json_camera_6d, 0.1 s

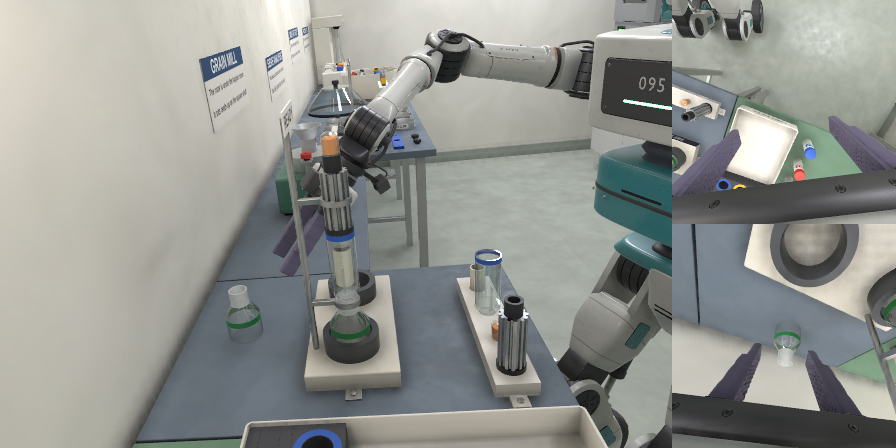R -87 59 856, -53 83 17, 27 36 -89, 65. L 339 6 353, 10 91 39, 47 30 -83, 128. Base. Camera 1289, -10 -91 -39
{"right": {"position": [-0.087, 0.059, 0.856], "rotation": [0.801, 0.432, 0.415, 0.270, 0.358, -0.894], "gripper": 0.065}, "left": {"position": [0.339, 0.006, 0.353], "rotation": [0.875, -0.273, 0.401, 0.473, 0.304, -0.827], "gripper": 0.128}, "base": [0.000, 0.000, 0.000]}

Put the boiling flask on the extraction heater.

{"right": {"position": [-0.097, 0.062, 0.850], "rotation": [0.752, 0.502, 0.427, 0.270, 0.357, -0.894], "gripper": 0.065}, "left": {"position": [0.339, 0.006, 0.353], "rotation": [0.875, -0.273, 0.401, 0.473, 0.304, -0.827], "gripper": 0.128}, "base": [0.000, 0.000, 0.000]}
